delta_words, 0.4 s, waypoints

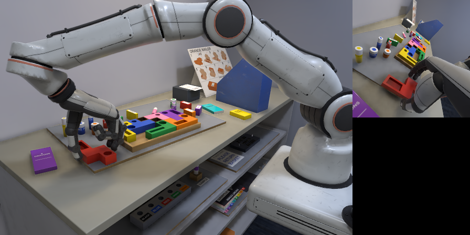R -216 364 678, 0 100 1, 73 0 68, 81, tips 21 15 177, 34 117 178, 9 117 178, -14 57 94, -30 55 85. Base. Camera 1158, 1 36 93, 100 -3 0

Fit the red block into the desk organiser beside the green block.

R down 2 tipaway 0 close 6t500505500i500495500m500495500r500500500l500500500 B500500500
